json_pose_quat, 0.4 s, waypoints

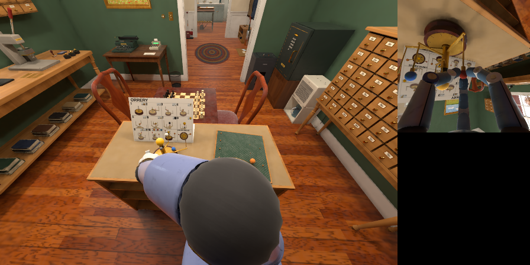R 342 403 177, 59 34 -74, -11 93 34, 11, tips 0 -15 146, 13 6 146, -10 5 145. Base. Camera 19 156 740, 68 4 -74, 6 -100 0
{"arm": {"position": [0.342, 0.403, 0.177], "rotation": [0.315, 0.002, 0.932, 0.181], "gripper": 0.011, "thumb": [0.000, -0.015, 0.146], "index": [0.013, 0.006, 0.146], "middle": [-0.010, 0.005, 0.145]}, "base": [0.000, 0.000, 0.000]}

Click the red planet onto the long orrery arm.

{"arm": {"gripper": 0.025, "thumb": [0.000, -0.024, 0.146], "index": [0.020, 0.012, 0.146], "middle": [-0.020, 0.011, 0.146]}}
